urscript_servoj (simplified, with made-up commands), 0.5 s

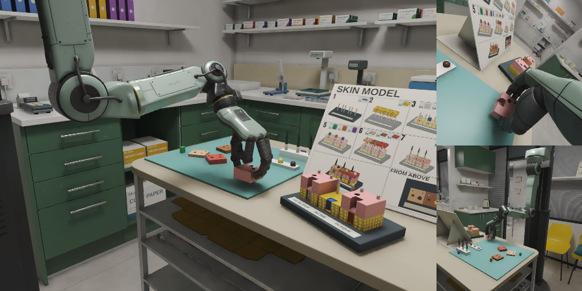R joints 10 -3 104 -36 -94 77, 448 -185 56, 0 0 -100, -3 -100 -1, 53, tips 20 20 148, 30 91 150, 8 92 150, -13 49 74. Torso joints 813. Base. Camera -218 -681 347, 71 65 -27, 67 -74 1
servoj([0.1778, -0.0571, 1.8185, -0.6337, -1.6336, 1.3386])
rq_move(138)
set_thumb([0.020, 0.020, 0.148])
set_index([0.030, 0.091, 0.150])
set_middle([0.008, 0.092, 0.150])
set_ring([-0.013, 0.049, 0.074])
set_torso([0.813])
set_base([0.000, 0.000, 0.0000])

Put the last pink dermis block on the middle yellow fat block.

servoj([0.2446, -0.1456, 1.9634, -0.5336, -1.4530, 0.9627])
rq_move(171)
set_thumb([0.021, 0.039, 0.145])
set_index([0.030, 0.081, 0.149])
set_middle([0.007, 0.081, 0.148])
set_ring([-0.013, 0.050, 0.069])
set_base([0.000, 0.000, 0.0002])
